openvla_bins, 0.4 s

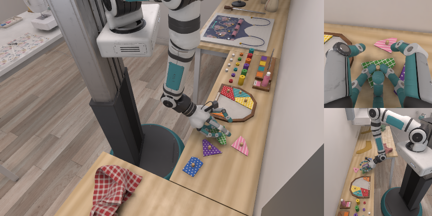R 238 94 823, 80 55 23, -60 77 23, 45, tips 0 -59 146, 57 -18 147, 7 10 147, 13 -17 93, -12 -4 147. Base. Camera 714, -8 -68 -73

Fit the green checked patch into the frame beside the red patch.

135 96 130 126 108 106 49 128 128 128 128 128 128 128 128 128 128 128 128 128 128 128 128 128 128
